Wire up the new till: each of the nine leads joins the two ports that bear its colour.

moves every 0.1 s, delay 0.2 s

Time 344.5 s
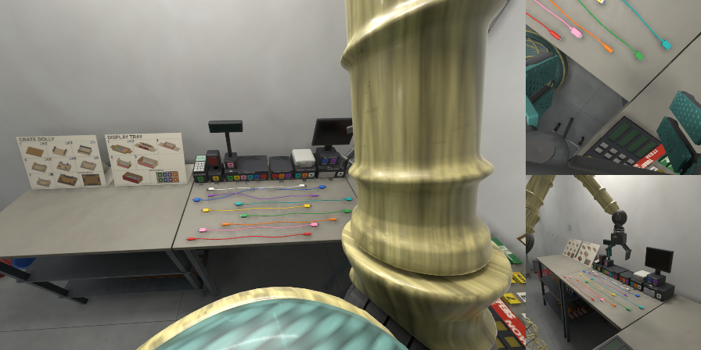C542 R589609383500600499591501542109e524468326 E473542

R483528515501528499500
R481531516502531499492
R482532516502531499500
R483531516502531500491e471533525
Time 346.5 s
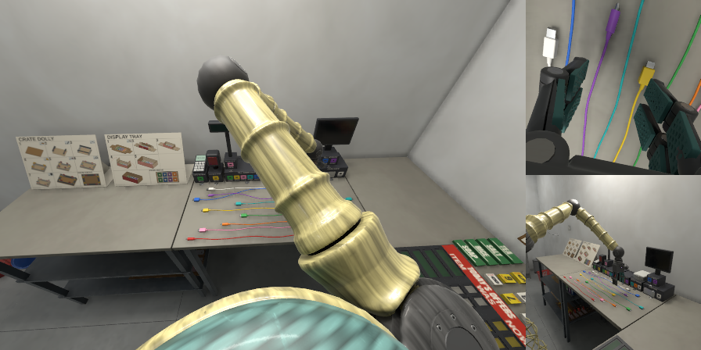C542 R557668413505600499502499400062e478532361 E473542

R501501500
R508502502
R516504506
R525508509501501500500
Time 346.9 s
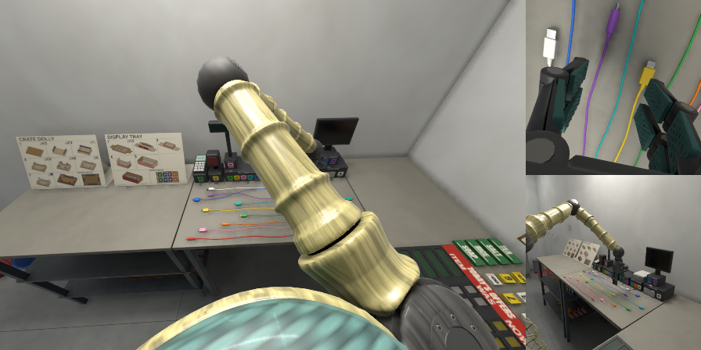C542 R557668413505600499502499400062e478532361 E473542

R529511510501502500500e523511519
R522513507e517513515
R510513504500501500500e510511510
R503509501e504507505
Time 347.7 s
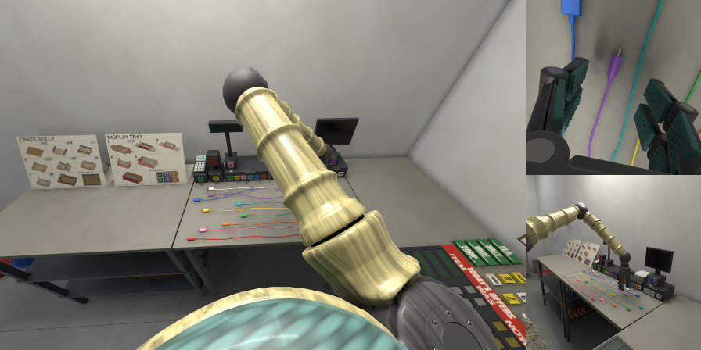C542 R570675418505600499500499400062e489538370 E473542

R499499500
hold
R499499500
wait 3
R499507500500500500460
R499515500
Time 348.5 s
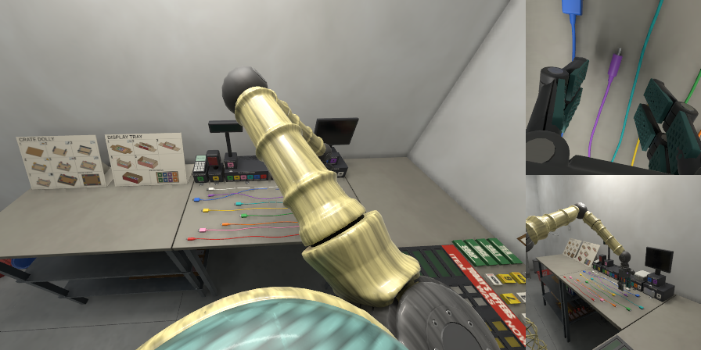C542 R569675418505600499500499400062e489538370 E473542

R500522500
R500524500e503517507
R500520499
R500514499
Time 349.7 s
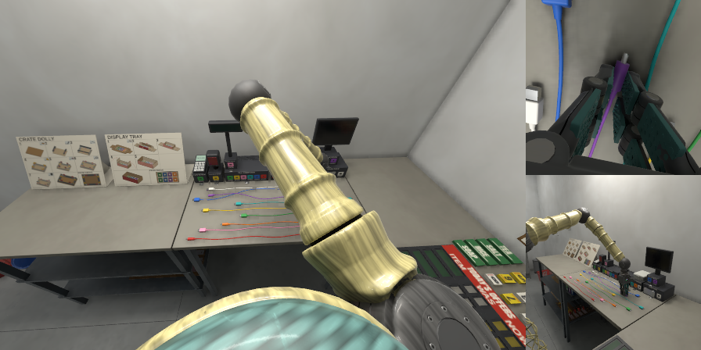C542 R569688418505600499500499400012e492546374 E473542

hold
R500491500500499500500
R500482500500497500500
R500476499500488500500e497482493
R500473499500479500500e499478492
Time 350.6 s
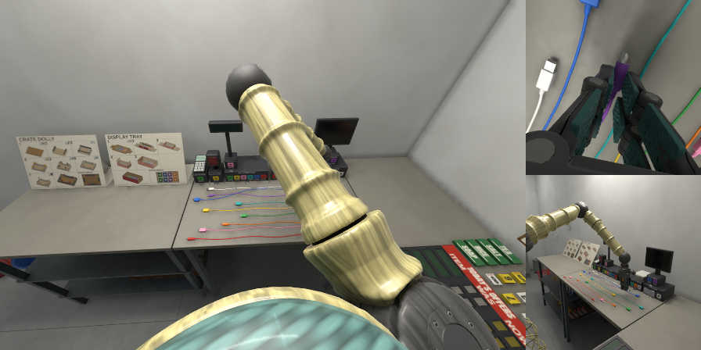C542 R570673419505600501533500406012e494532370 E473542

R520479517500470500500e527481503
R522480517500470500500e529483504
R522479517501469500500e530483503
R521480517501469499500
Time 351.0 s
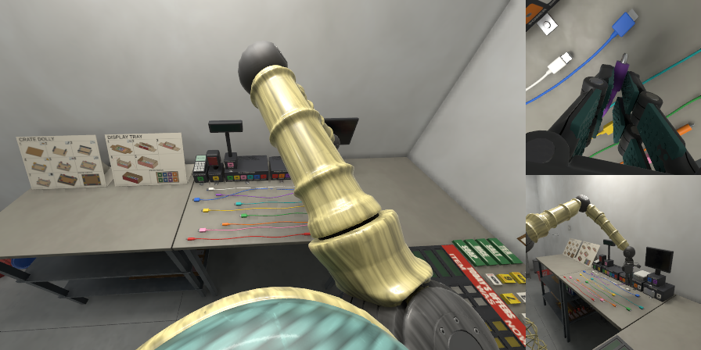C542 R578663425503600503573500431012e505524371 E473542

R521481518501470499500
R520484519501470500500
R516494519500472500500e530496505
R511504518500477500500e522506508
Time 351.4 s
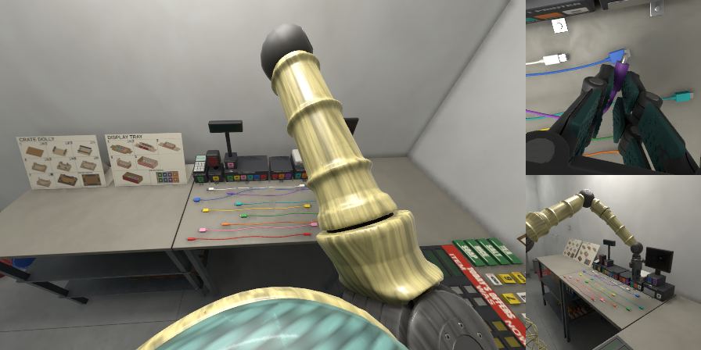C542 R586656432501600505594500467012e515518372 E473542

R505510515501485500500
R500512510501493500500
R499507504
hold
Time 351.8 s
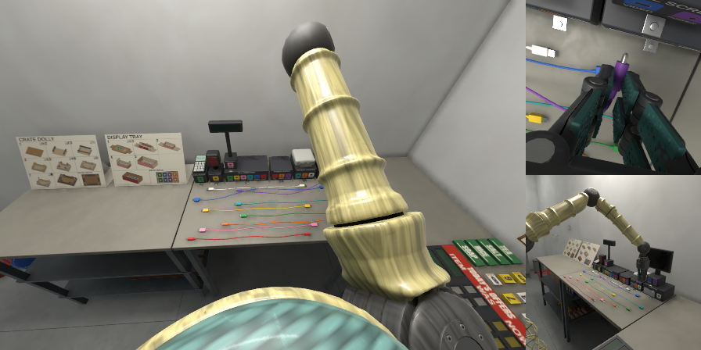C542 R591657440499600505600501502012e527520375 E473542

R499499499
hold
hold
hold
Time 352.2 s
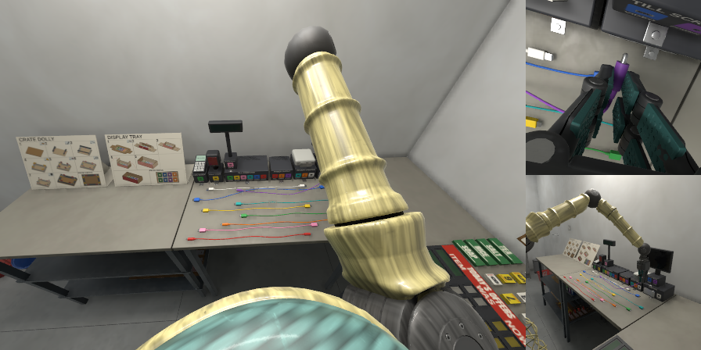C542 R591659441499600505600501503012e527520376 E473542

R507500502500499499500
R516500504
R524501507
R528501508500499500500e518511508
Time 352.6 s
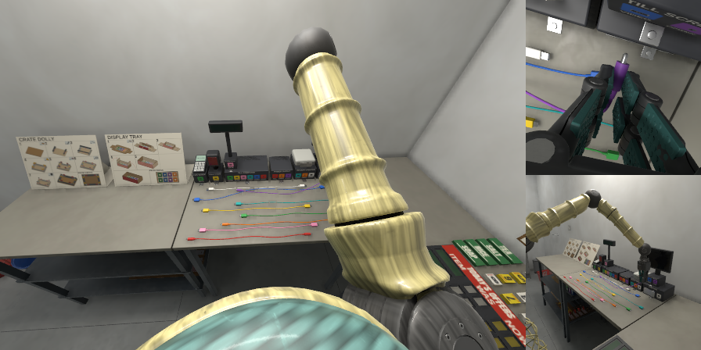C542 R594659442500600505600500503012e528521376 E473542

R524501507e514511507
R517501505500500499500e511507504
R508499502500500499500
hold
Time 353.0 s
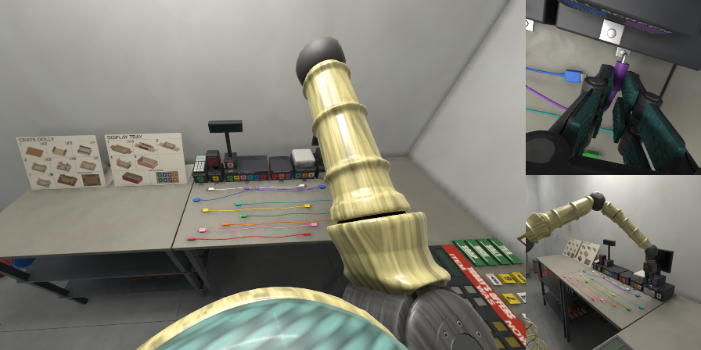C542 R604660445499600505600500504012e535525379 E473542

hold
hold
hold
hold
R499499503
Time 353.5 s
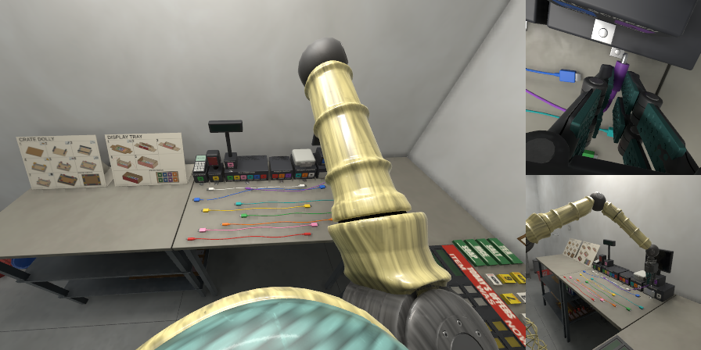C542 R606659445500600505600500504012e537526379 E473542

R499499508
R499499510
R500500509
R500499507
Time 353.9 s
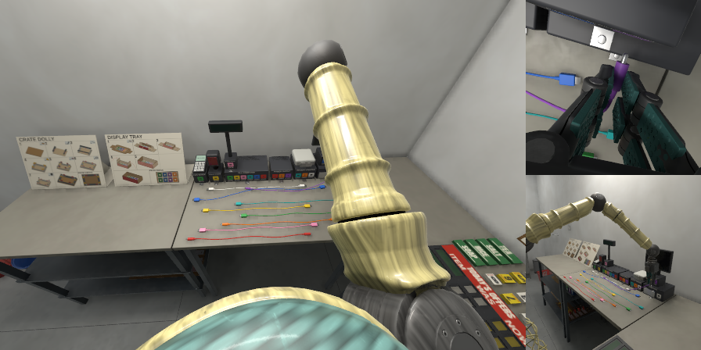C542 R605659448500600504600500504012e537527380 E473542

R499499506
R498499505
R499499506
R499499508
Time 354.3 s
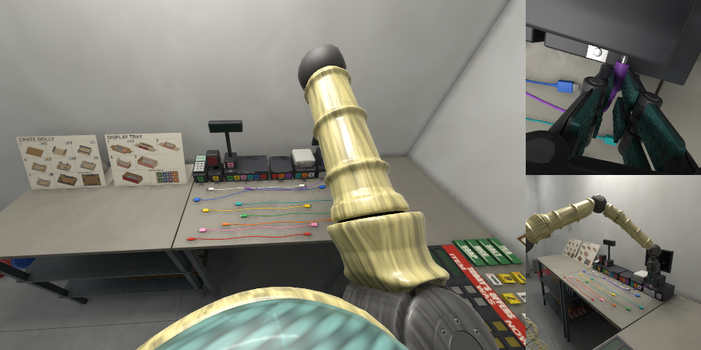C542 R605659451500600504600500504012e537529381 E473542

R499499510
R500499510
R500500510
R500500508
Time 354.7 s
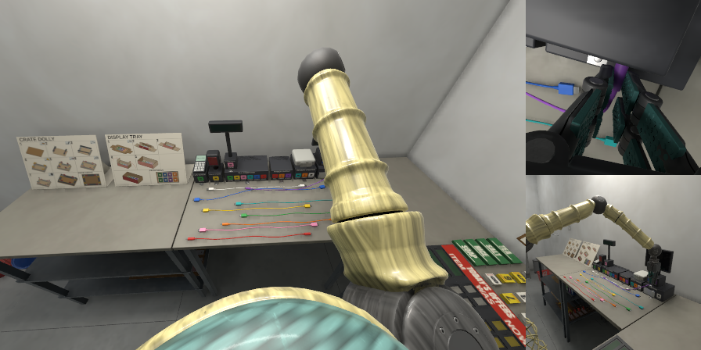C542 R605659453500600503600500505012e537530382 E473542

hold
R501499502
R501500497e497496498
R501499496
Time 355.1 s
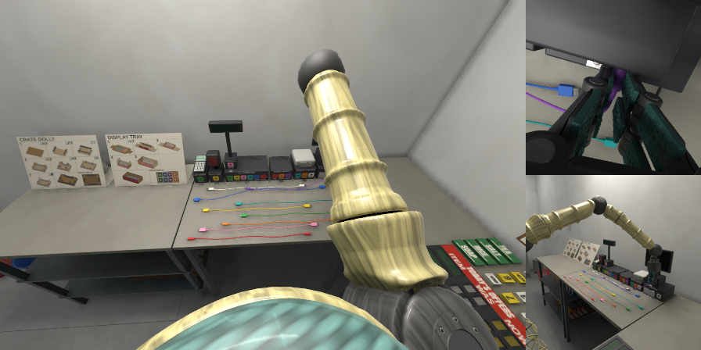C542 R605659454500600503600500505012e538531382 E473542

hold
R500499497
hold
R500499497500500500510
hold
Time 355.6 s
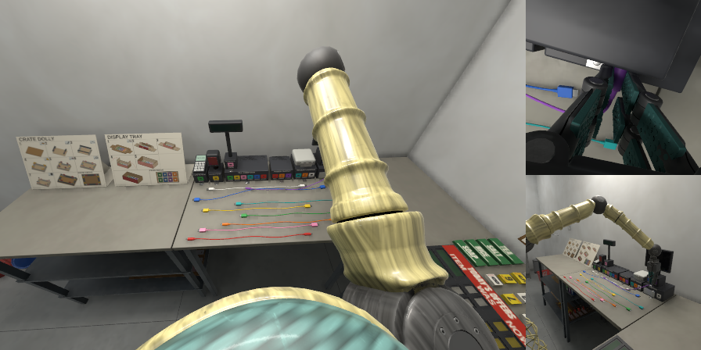C542 R605659453500600505600500504012e537530381 E473542

hold
hold
R499498499
R500493493
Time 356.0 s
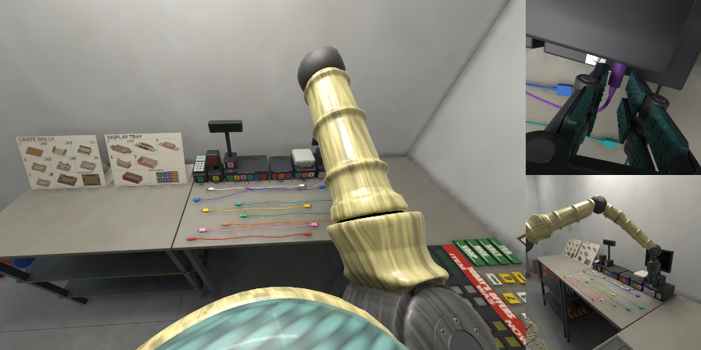C542 R605659453500600505600500504022e537530381 E473542

R499486485
R491481479500498500500
R479481477500495500506e483475486
R462490483499490500500e475480487
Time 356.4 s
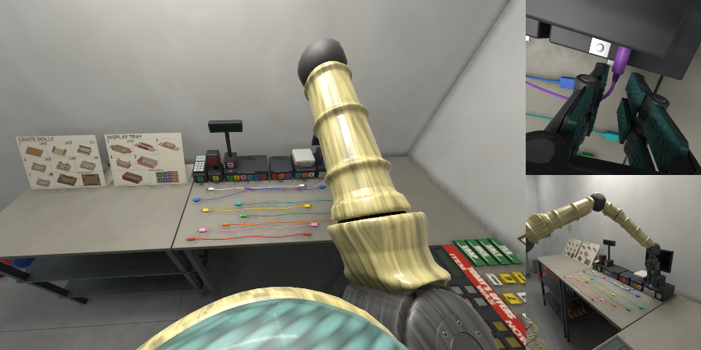C542 R604654447500600505600500506022e535523378 E473542

R447499490499485500507e472485488
R441506494500482500500e472489489
R440510494500480500505e473491489
R440510493500481500500e475493490
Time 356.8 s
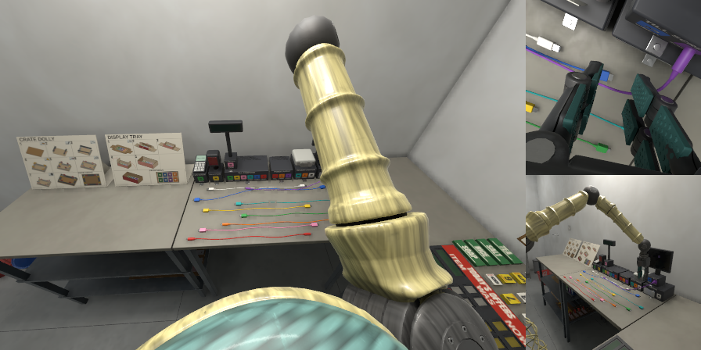C542 R587653442499600505597500523033e527516373 E473542

R440510493500481500506e475495490
R440510494500481500500e476496491
R440511494499481500504e476498491
R440511494499481500500e476499491
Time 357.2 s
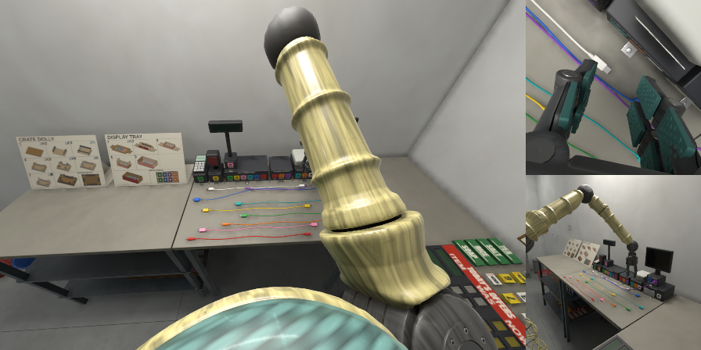C542 R560658439498600505586499550045e515513369 E473542

R441511494500481500506e476501491
R441510494500481501500e477501491
R440510493500481501504e477503492
R441510494500481501500e477504492
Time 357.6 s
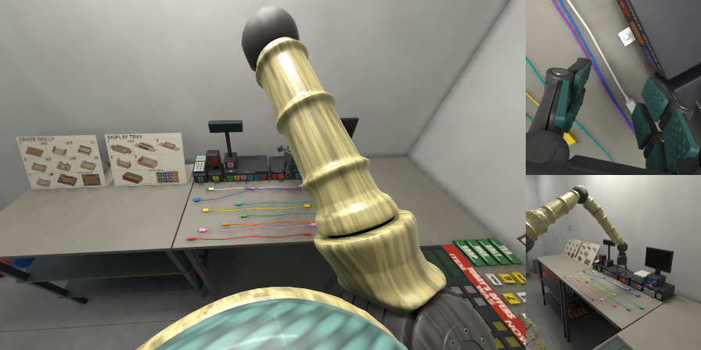C542 R534663437497600503568500573055e504513365 E473542

R441511494500481500500
R440512493500481500500
R442511493500481500500e477509492
R447510494500483501500e478510492
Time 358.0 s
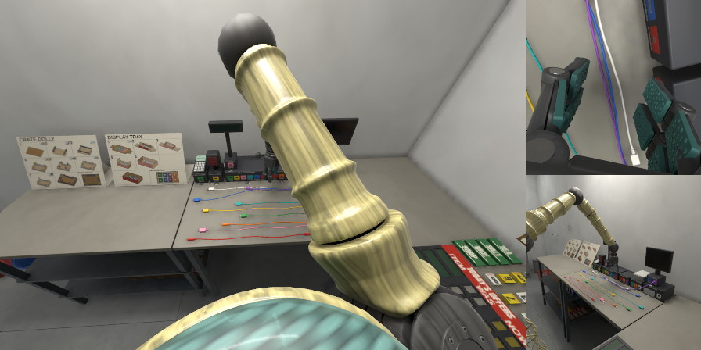C542 R508668434496600502544500590060e492515361 E473542

R455511495500486501500
R470513497500489501500
R485513499500493500500
R495509499500496500500
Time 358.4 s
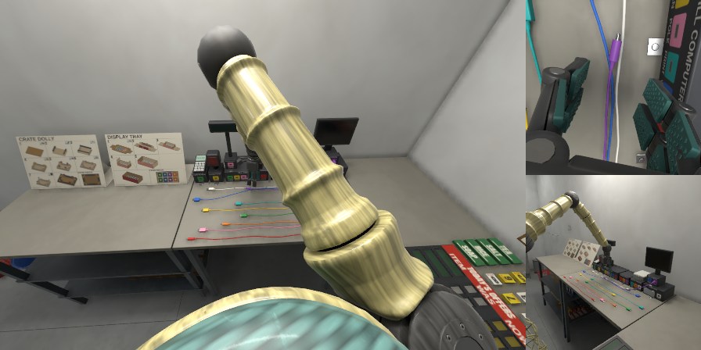C542 R486673432496600501521500598060e483520357 E473542

R498502500
hold
hold
hold
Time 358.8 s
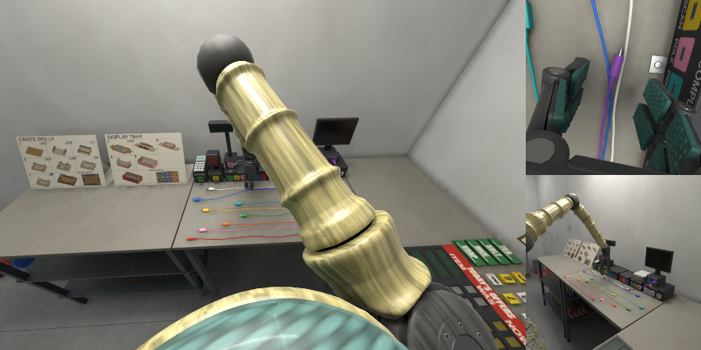C542 R483676431496600500515500599060e481522358 E473542

hold
R501500500
hold
hold
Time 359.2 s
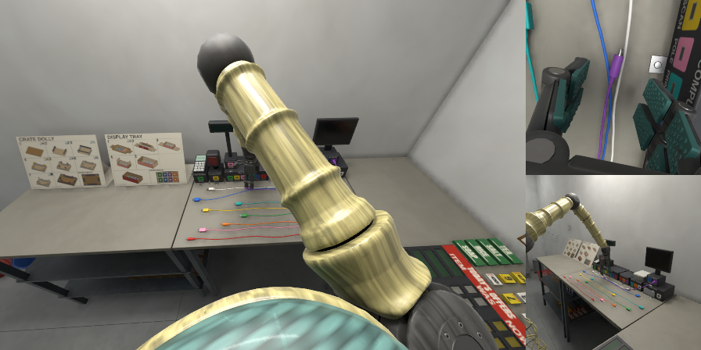C542 R484676431496600500515500599060e481522358 E473542

hold
R499506500500500499461
R499513499500500498500
R499520499500500498500
R500522500500500498500
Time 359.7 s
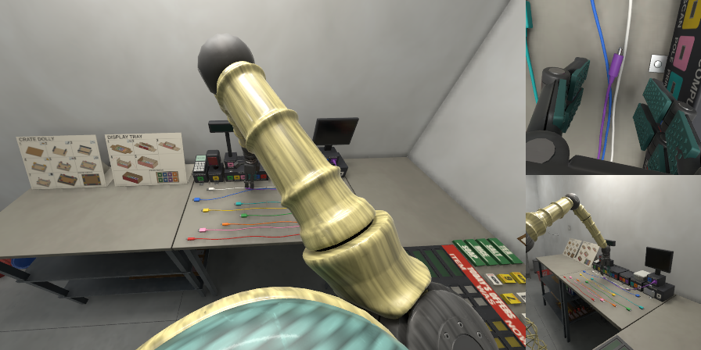C542 R484677432496600500515500599060e481523359 E473542

R500518500500500498500e491517503
R500512500e493513502
R499506499
R500502499
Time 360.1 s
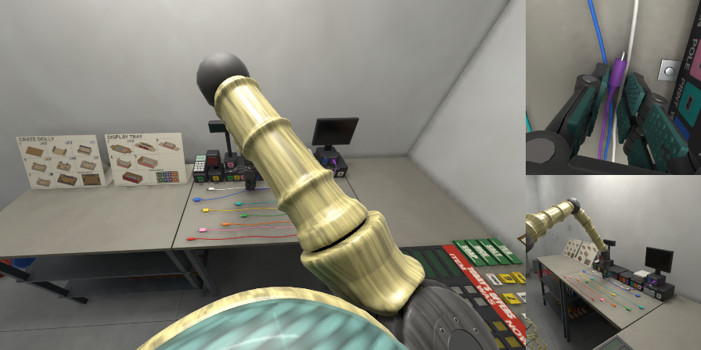C542 R484686431499600500515500599021e478531360 E473542

hold
R500499500500500500479
hold
hold
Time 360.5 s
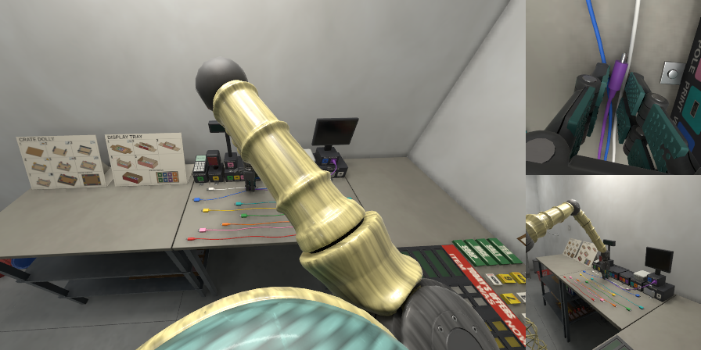C542 R483687431499600500515500599020e477532360 E473542

hold
hold
hold
R500491499500501500500
R500481499500503500500
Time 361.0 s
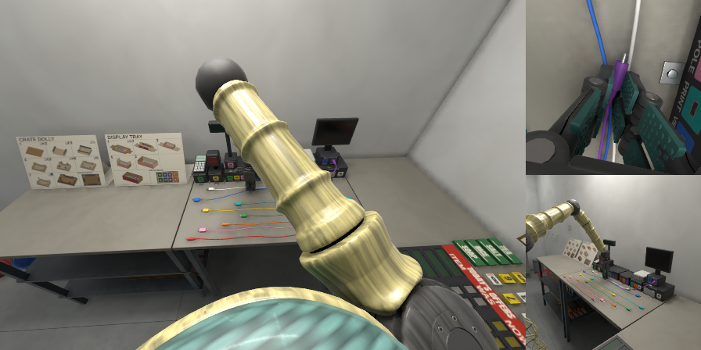C542 R483687431499600500515500599012e477532360 E473542

R500472500500509500500
R501469500500516500500
R508475500500517500500e495486488
R518484499500517501500e501490495
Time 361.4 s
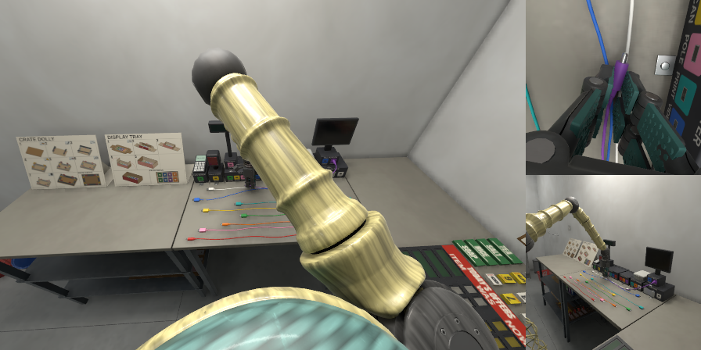C542 R483680431499600500522500598012e477527357 E473542

R532493500500520501500e508494502
R544498500500524500500e513497508
R550500500500527500500e515498510
R553499500500530500500e516499511
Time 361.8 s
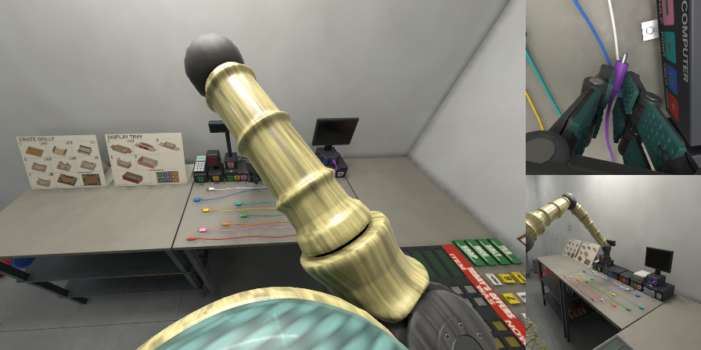C542 R492672431499600501549500587012e477522355 E473542

R555499499500530500500e516501511
R555499499500530500500e516503511
R554500500500530500500e516505512
R551502500500529500500e515508513
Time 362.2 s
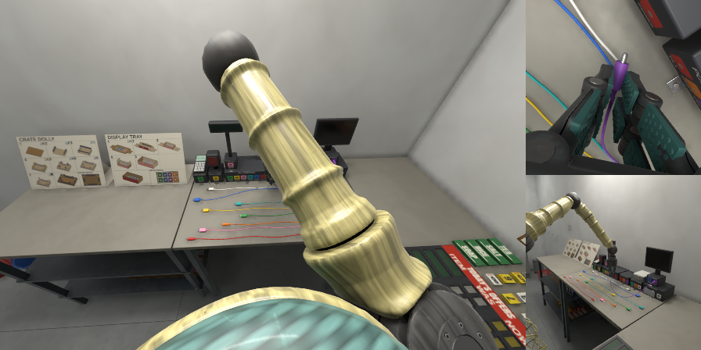C542 R515672431499600501581500558012e485521360 E473542

R541509505499526500500
R529516509499521499500
R515517511500513499500
R504515509500506499500
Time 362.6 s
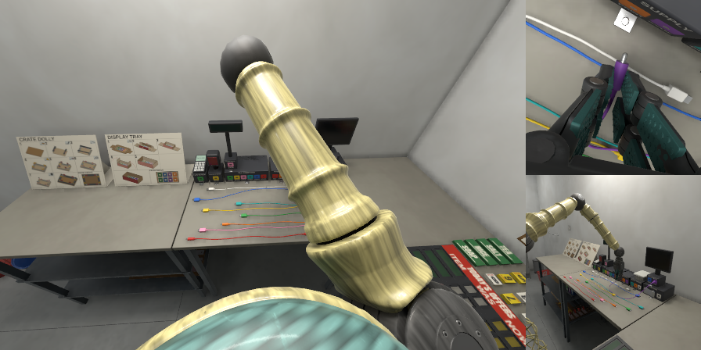C542 R538674433499600501599501514012e492528368 E473542

R500508505
R499502501501500500500
hold
hold
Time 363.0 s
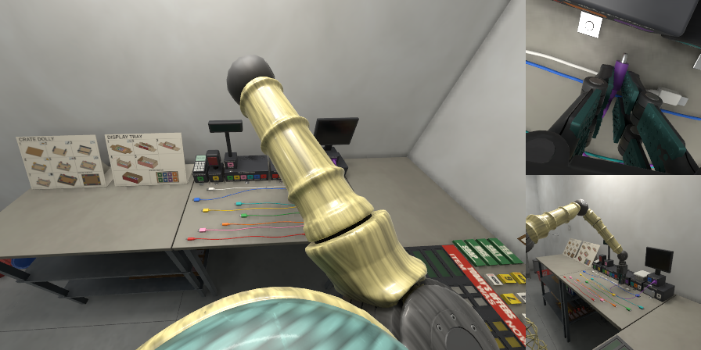C542 R540680436501600501600499505012e493532370 E473542

hold
hold
hold
R499499500
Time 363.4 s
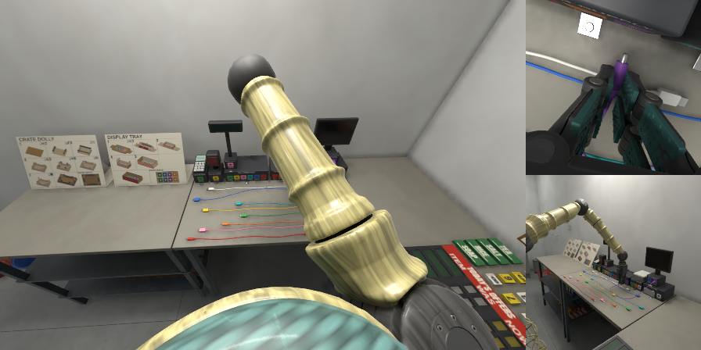C542 R540680436500600501600500505012e493532370 E473542

R499499500
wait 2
R500499504
R499499508
R499500510
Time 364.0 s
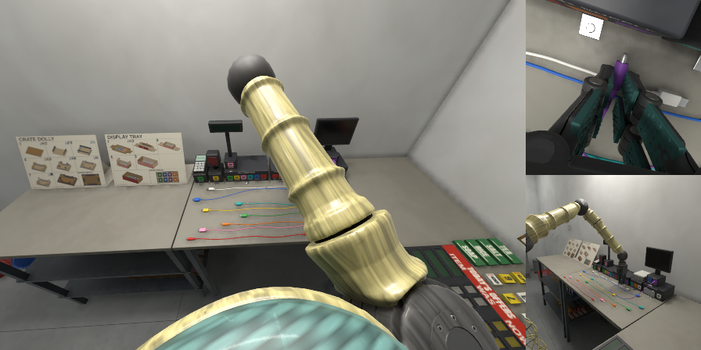C542 R540680436500600501600500505012e493532370 E473542

R499500509
R499499507e498506502
R500499505
R499500506
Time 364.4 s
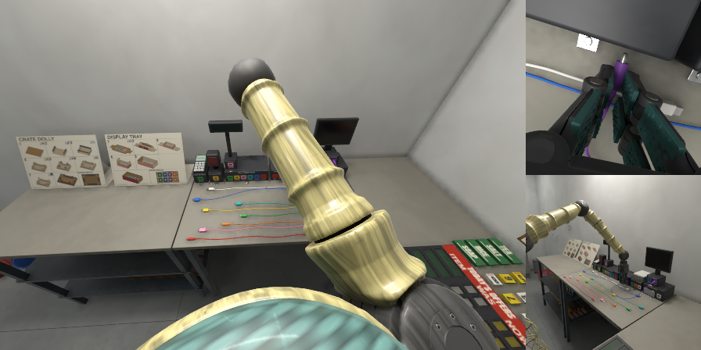C542 R540680440500600501600500505012e493535371 E473542

R499500507
R499499507
R500500509
R500500510
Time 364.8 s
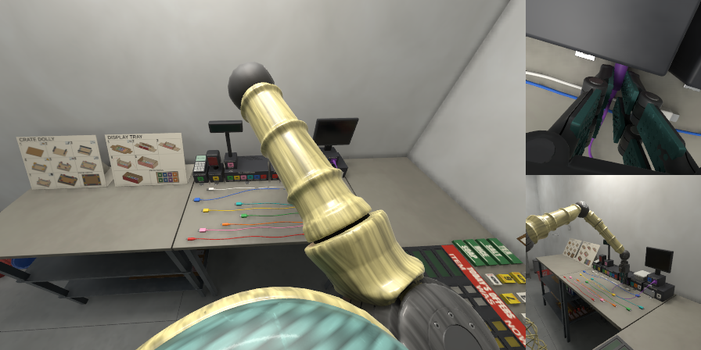C542 R540680443500600501600500505012e493537372 E473542

R500500510
hold
R500500507
R500500502
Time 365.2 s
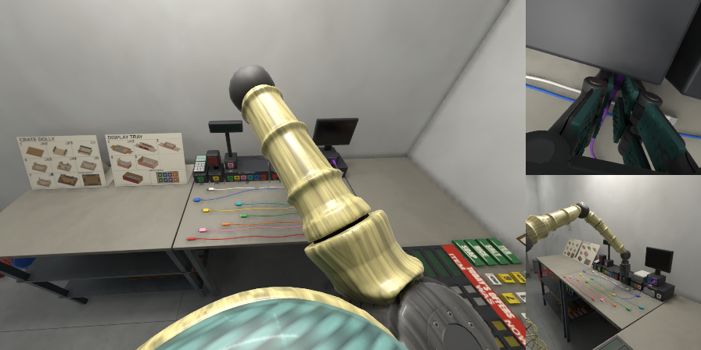C542 R540680445500600500600500505012e493538373 E473542

R500500498
R500500497
R500499497
hold
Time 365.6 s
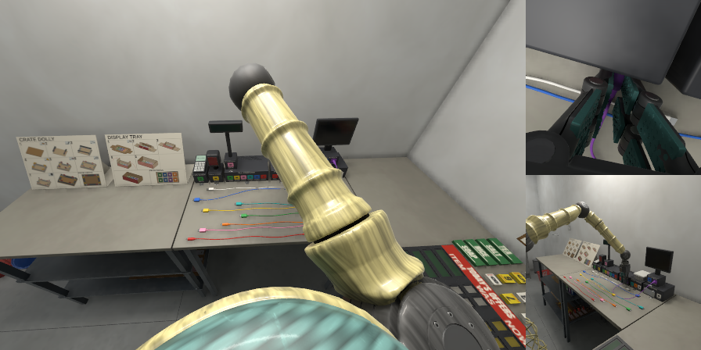C542 R540680444500600501600500505012e493537372 E473542

hold
R500499497499500500510
hold
hold
hold
